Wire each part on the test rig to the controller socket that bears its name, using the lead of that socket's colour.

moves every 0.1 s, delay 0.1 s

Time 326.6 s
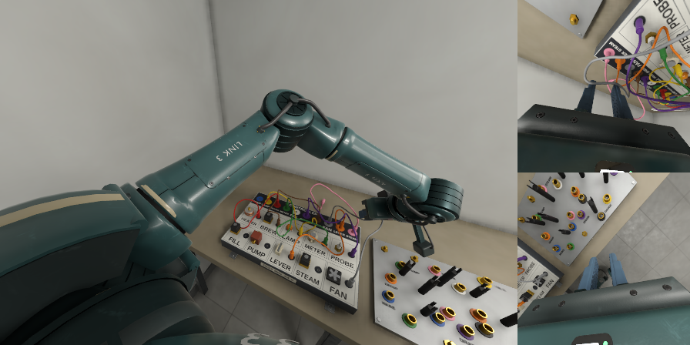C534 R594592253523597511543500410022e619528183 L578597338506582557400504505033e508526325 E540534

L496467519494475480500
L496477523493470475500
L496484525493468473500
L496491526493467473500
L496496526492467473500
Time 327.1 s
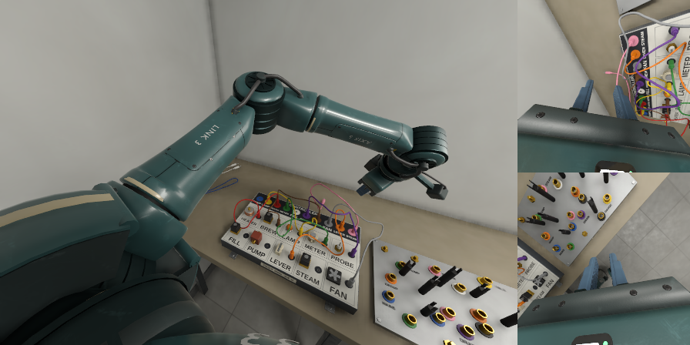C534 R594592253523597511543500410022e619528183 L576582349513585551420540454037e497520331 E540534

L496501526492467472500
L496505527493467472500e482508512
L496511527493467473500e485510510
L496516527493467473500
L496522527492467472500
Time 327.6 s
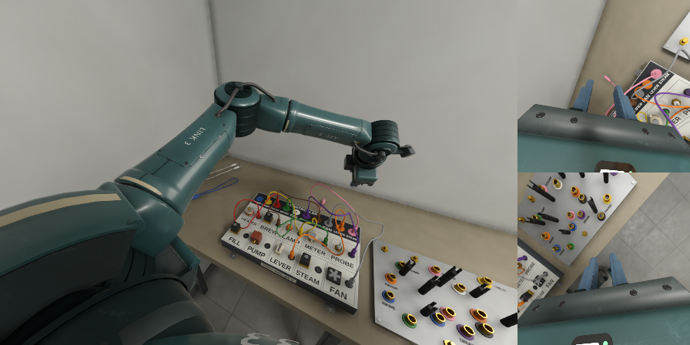C534 R594592253523597511543500410022e619528183 L574585364525583551489554417037e487524338 E540534

L496526527492467472500
L495531527493467473500
L495536527493467473500
L495542527493467473500
L494545526493469474500
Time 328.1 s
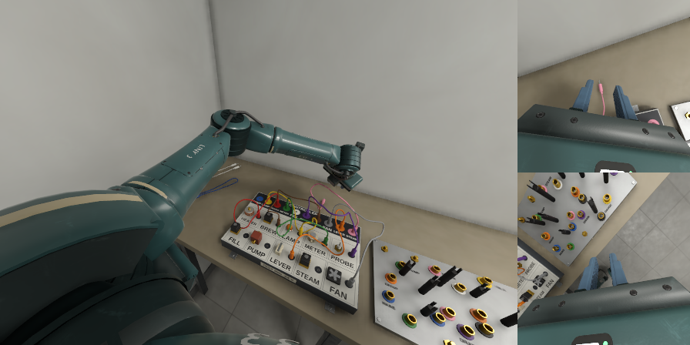C534 R594592253523597511543500410022e619528183 L571601378532575557563528428037e481538343 E540534

L494545521494475479500
L494541515496482485500e503527497
L496529508498490491500
L497517503499496496500
L498507500
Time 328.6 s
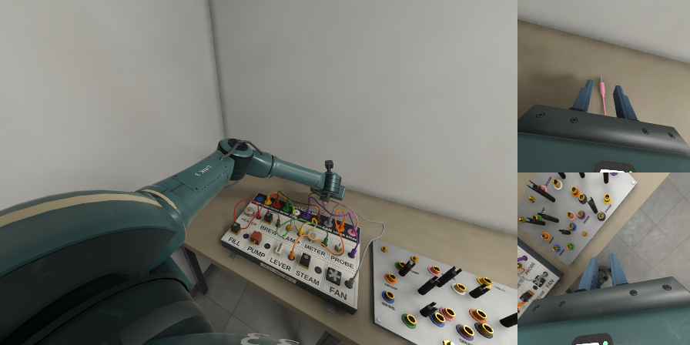C534 R594592253523597511543500410022e619529183 L569622387533571562589500454037e481555342 E540534

hold
L500500500
hold
hold
hold
L503504503501501500488
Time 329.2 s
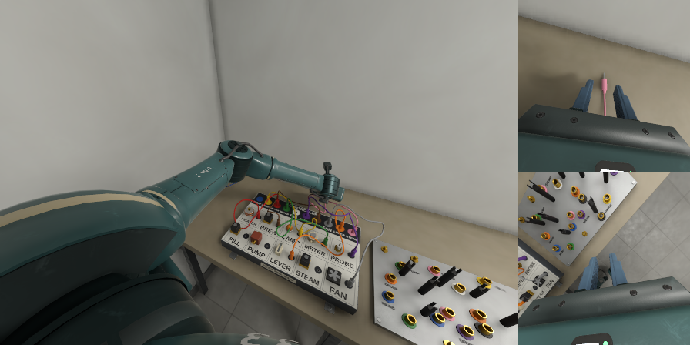C534 R594592253523597511543500410022e619529183 L568623387533571562589500454037e481556342 E540534

L506510506503502499500
L508516508503503499500
L509519508503503499500
L506519506503502499500
L502517502501501499500
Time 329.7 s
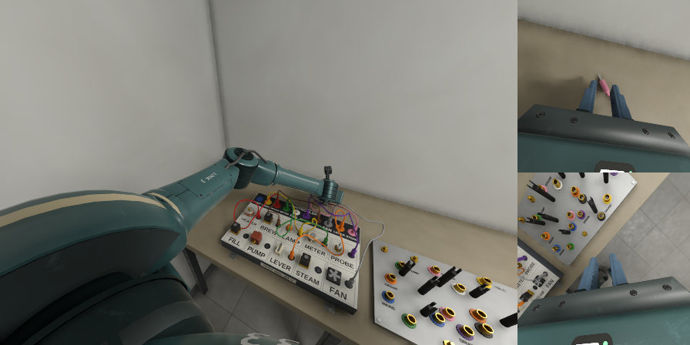C534 R594592253523597511543500410022e619529183 L572629390536568564587500451025e485561340 E540534

L500512501
L500506500
L500504500
L500504500
L499504500500500501475
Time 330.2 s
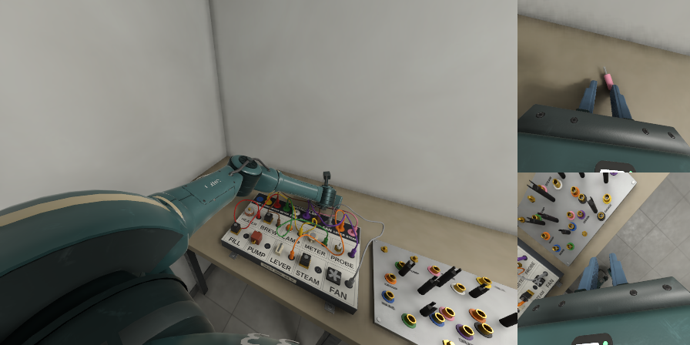C534 R594592253523597511543500410022e619529183 L572634391538567564586500450025e487564339 E540534

hold
hold
hold
hold
hold
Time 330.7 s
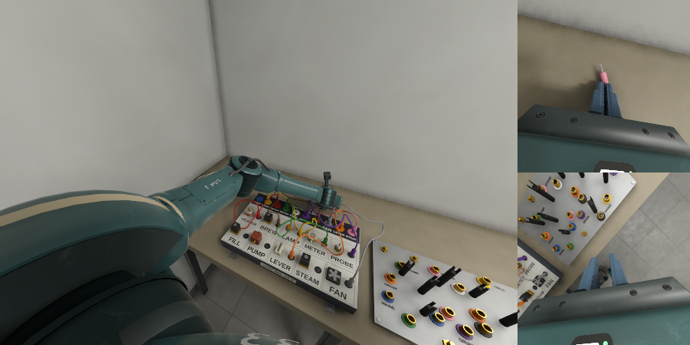C534 R594592253523597511543500410022e619529183 L573634391538567564586500449000e487564339 E540534

L498499502
L498491502
L499483501
L500479499
L500483500
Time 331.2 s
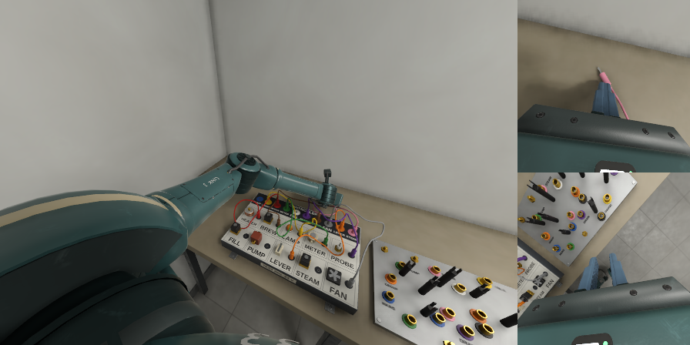C534 R594592253523597511543500410022e619529183 L572631391537567564586500450000e485562340 E540534

hold
hold
L500500500
hold
hold
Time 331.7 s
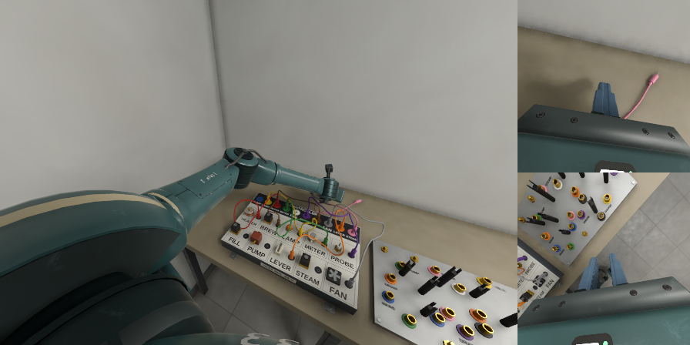C534 R594592253523597511543500410022e619529183 L572626391537567564586501450000e484560341 E540534

hold
hold
hold
L500492500500500500522e499492502
L500481500
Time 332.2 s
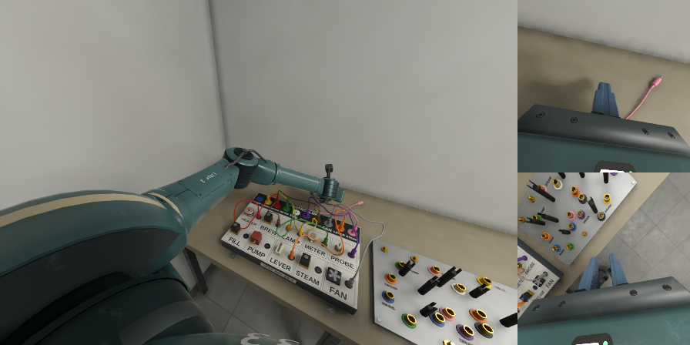C534 R594592253523597511543500410022e619529183 L572626391537567564586500450000e484560341 E540534

L500467500
L500455500
L500449500
L500451500e492473504
L500463500e495479502
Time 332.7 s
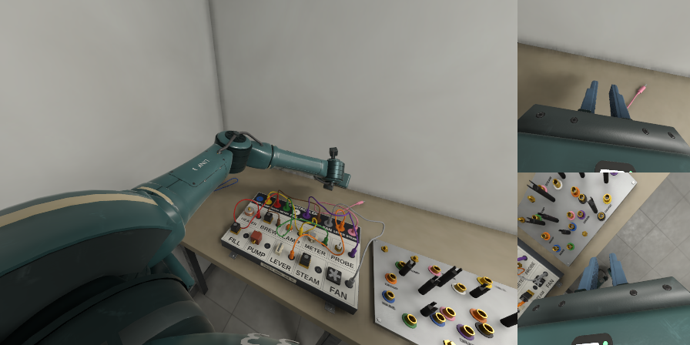C534 R594592253523597511543500410022e619528183 L572607391537567564586500450022e480549343 E540534

L500476500e498488501
L500489500e498494500
hold
hold
hold
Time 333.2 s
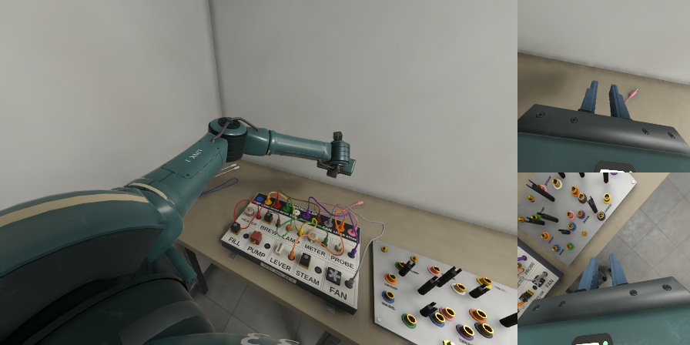C534 R594592253523597511543500410022e619529183 L572595391537567564586501450022e479542344 E540534

B500501499
B503505491
B507513476
B511521461
B514526451
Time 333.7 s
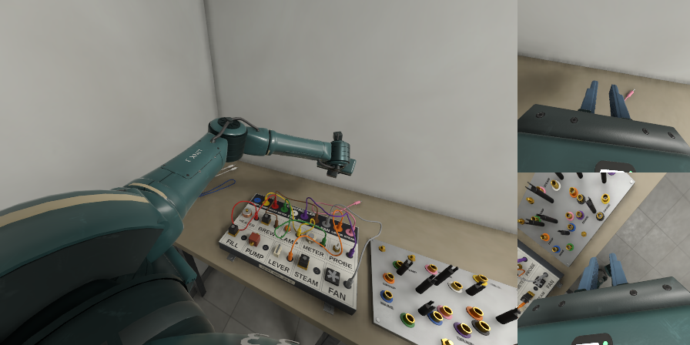C534 R594592253523597511543500410022e619529183 L572595391537567564586501450022e479542344 E540534

B516527448
B515525451
B512521461
B507513475
hold
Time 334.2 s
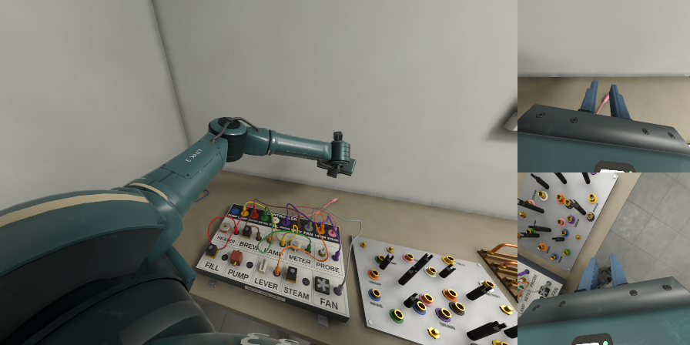C534 R594592253523597511543500410022e619529183 L572596391537567564586501450022e479542344 E540534

hold
hold
hold
hold
hold
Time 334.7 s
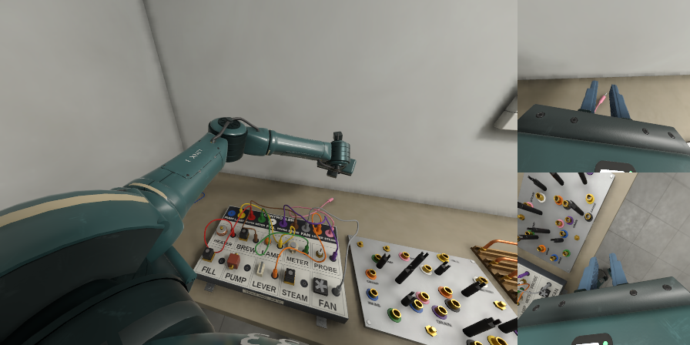C534 R594592253523597511543500410022e619529183 L572595391537567564586501450022e479542344 E540534

L501505500501503499514
L503513500501506499500
L505525499502511498500
L507533498503516497500
L507539498503519497500
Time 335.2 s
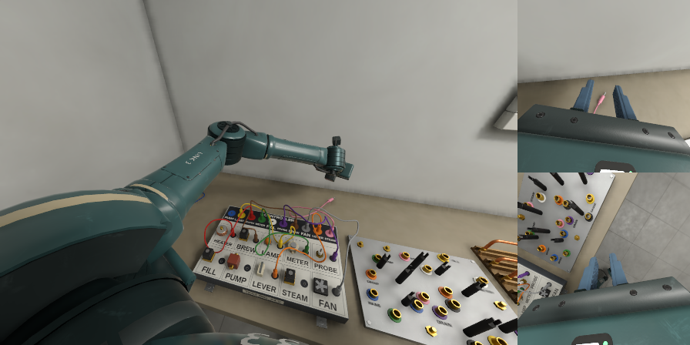C534 R594592253523597511543500410022e619529183 L574601391544565562581500442036e477546344 E540534

L507539498504519497500
L504537498503515497500
L501530498502510498500e499516498
L499520499501505499500
L499511499500502499500
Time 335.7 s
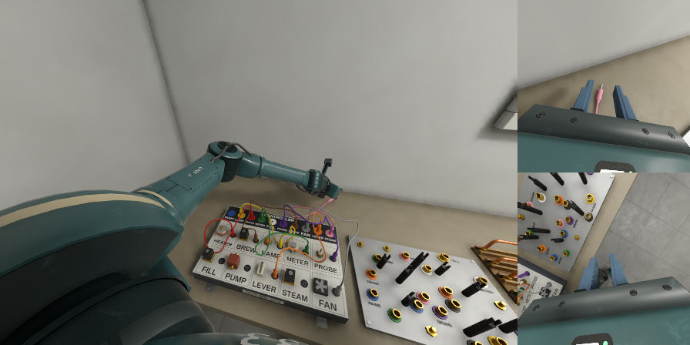C534 R594592253523597511543500410022e619529183 L576621389564559549561500421036e475557344 E540534

L499505500
hold
hold
hold
L501504501500501500486
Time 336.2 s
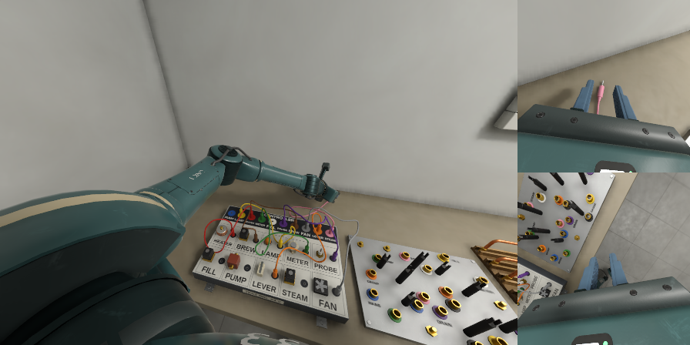C534 R594592253523597511543500410022e619529183 L576624389565559548560500420036e474559344 E540534

L503509502500503500500
L504516502500504500500
L504519502500503500500
L502518501
L501514500500501500500
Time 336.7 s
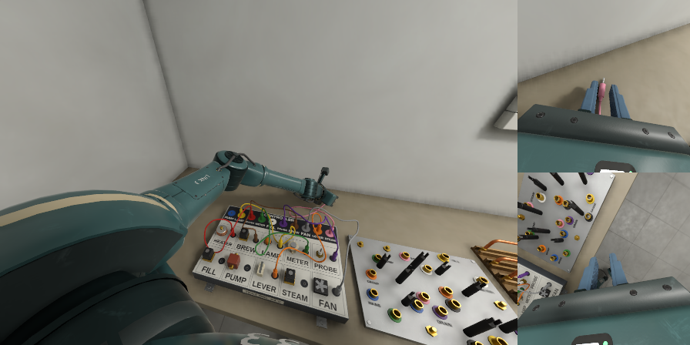C534 R594592253523597511543500410022e619529183 L577631390567559545556500417022e477563342 E540534

L500510499
L499505500
L500502500
hold
hold
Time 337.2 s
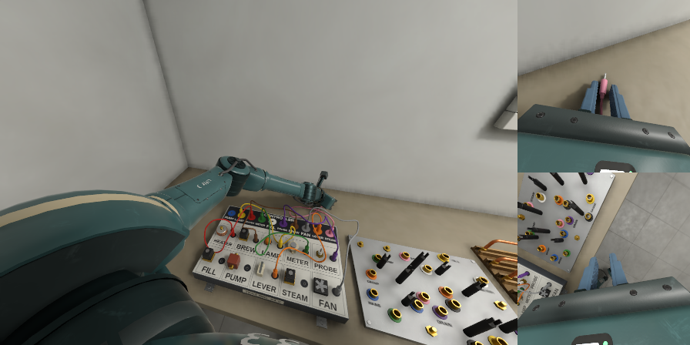C534 R594592253523597511543500410022e619529183 L577634390568559545555500417022e479566341 E540534

L500500500500500500478
hold
hold
hold
L500499500
L500492500
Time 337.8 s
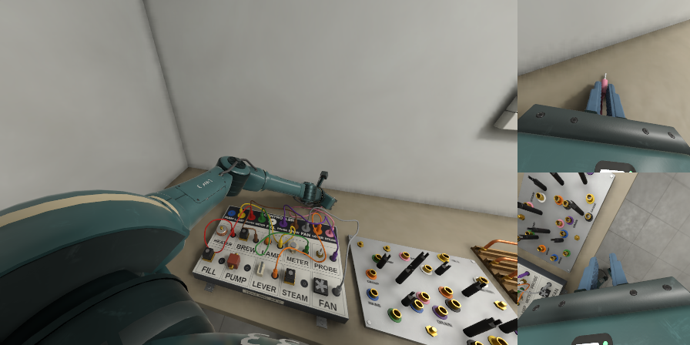C534 R594592253523597511543500410022e619529183 L577634390568559544555500417011e479566341 E540534

L500483500e497485505
L499480500
L499481501
L500489500
hold
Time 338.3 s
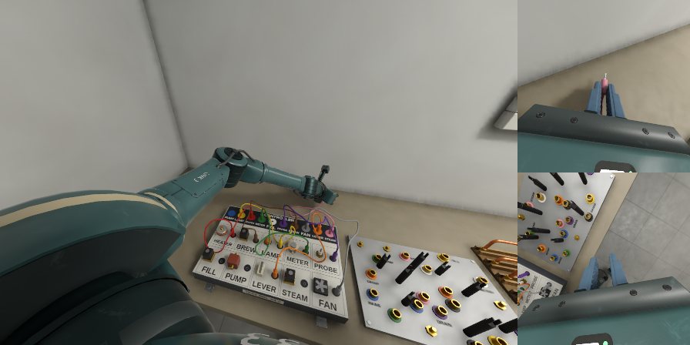C534 R594592253523597511543500410022e619529183 L577627390568559545555500417011e477560343 E540534

L500500500
hold
hold
hold
hold
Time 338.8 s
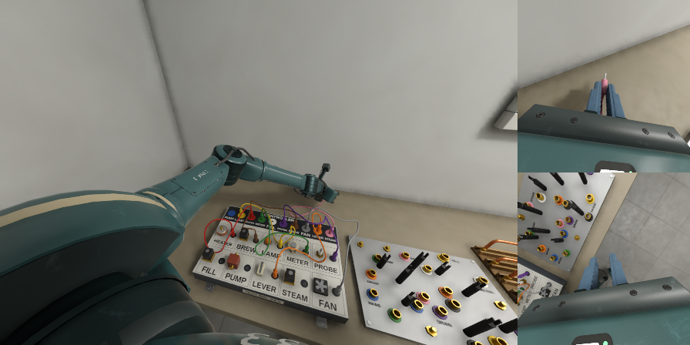C534 R594592253523597511543500410022e619529183 L577626390568559544555500417011e477559343 E540534

hold
hold
L498493495501502503500
L495484489503505506500
L491472480505510510500e491461507
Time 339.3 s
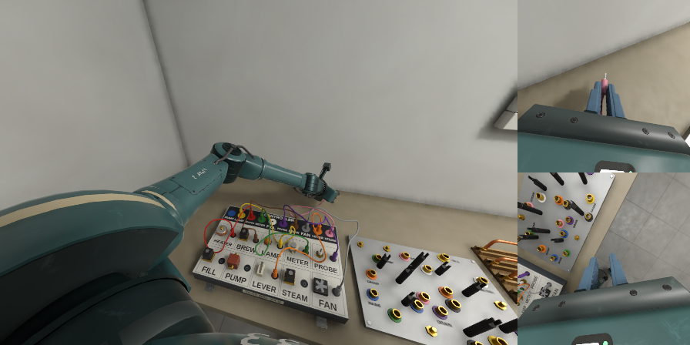C534 R594592253523597511543500410022e619529183 L577624389567560544553502415011e476558343 E540534

L487464471506514514500
L483460466507516517500e484447502
L481461463508517519500e482458500
L480462460508519521500e484461497
L479462459509521522500e489457493
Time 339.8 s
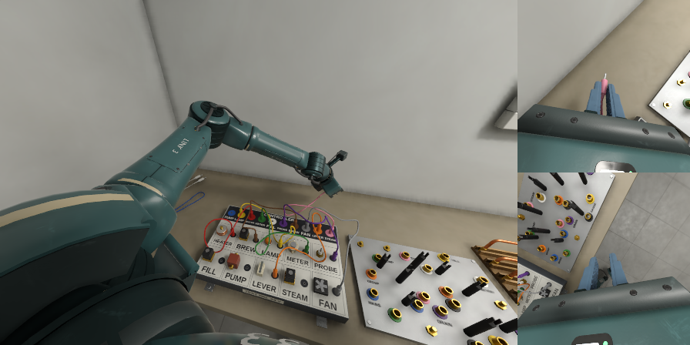C534 R594592253523597511543500410022e619529183 L568604372559573536525526407011e469535346 E540534

L478465457509521523500
L477467456510521523500
L476471455510522524500
L475475454510523525500
L475478452511524526500
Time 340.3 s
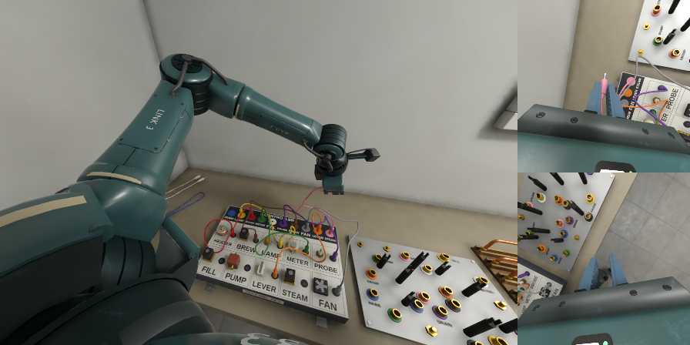C534 R594592253523597511543500410022e619529183 L555586349537587531472543414011e464514341 E540534

L473482450512526527500e514467480
L471487448512527528500
L471493448512527529500
L471500448513527529500
L472506450513526528500e540482470
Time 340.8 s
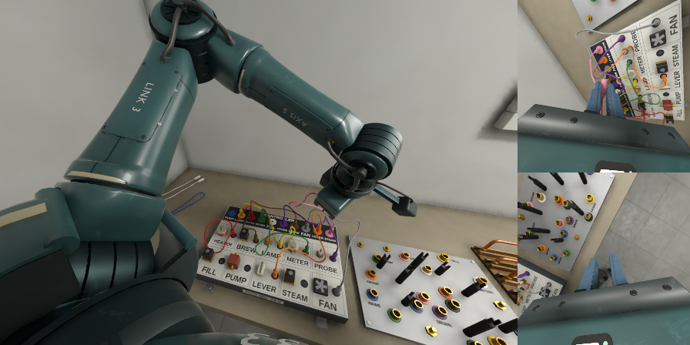C534 R594592253523597511543500410022e619529183 L540579322509591541418530451011e472498330 E540534

L476515456511523525500e544490470
L480524463509519521500e546500474
L487536477505512513500e543513483
L493545489502505506500e538522491
L496550496500502502500e534528496
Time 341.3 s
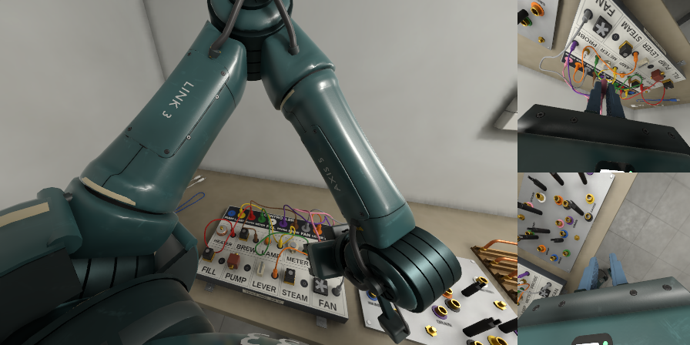C534 R594592253523597511543500410022e619529183 L529592303493583556401502485011e495496317 E540534

L497549499
L498543500
L499534500
L500522499500500500500
L500512499
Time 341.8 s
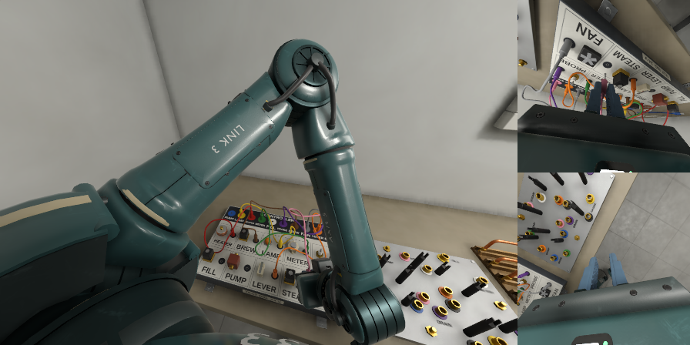C534 R594592253523597511543500410022e619529183 L527615303493583556401501487011e510511315 E540534

L500505500
hold
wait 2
L500500500
L500502500501500501500e502505501
L499503500502500501500e503510503
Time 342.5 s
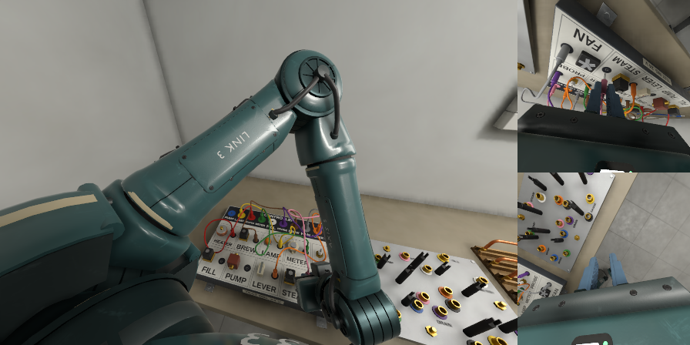C534 R594592253523597511543500410022e619529183 L528617303493582556401501487011e512514315 E540534

L499504499502500501500e503512504
L500504500e502510502
L500505500501500500500e502507501
L500505500
L500505500
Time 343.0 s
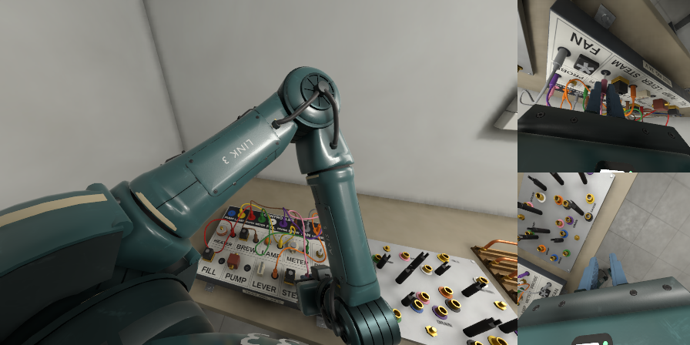C534 R594592253523597511543500410022e619529183 L527619302492581558401500487011e513518316 E540534

L500505500
L500505500
L500506499
L500507499e501509504
L500506499e499512507
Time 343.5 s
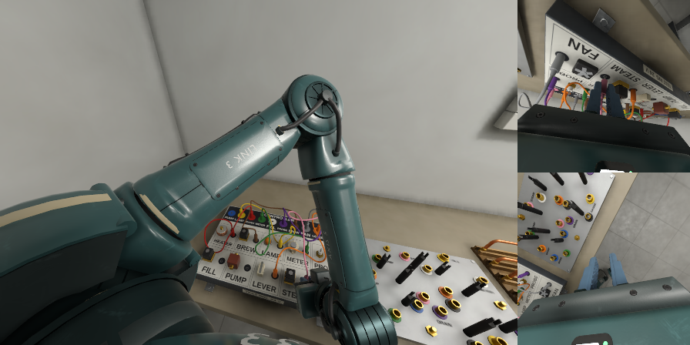C534 R594592253523597511543500410022e619529183 L528622302492580559401500487011e514521316 E540534

L500507499e498513508
L500508499e498512507
L500510499
L500509499
L500509498
